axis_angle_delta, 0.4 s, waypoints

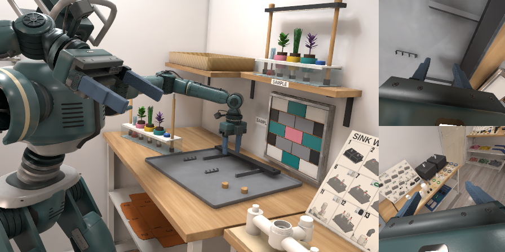R 480 -304 424, 91 7 -40, 8 -100 0, 110. L 366 601 76, 0 0 -100, 53 85 0, 56. Base. Camera 774 -774 517, -39 89 -24, 91 41 5

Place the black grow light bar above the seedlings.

right position: 0.0 0.0 0.0
left position: 4.4 7.2 -0.5; rotation: -0.13 0.12 -0.98 0.5
base: 0.0 0.0 0.0
